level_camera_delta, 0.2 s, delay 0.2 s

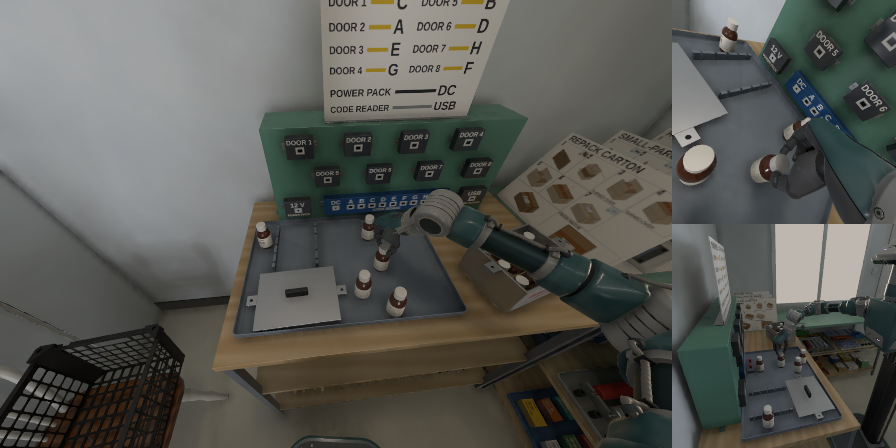R 133 478 410, 0 100 0, -49 1 87, 14, tips 15 26 124, 15 67 125, 7 43 74, -10 40 66, -21 39 59. Base. Camera 578, 0 69 73, 100 0 0

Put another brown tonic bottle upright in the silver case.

R500500500500500500486t501512497i502487496m500500498r500500498l500501498 B500500500
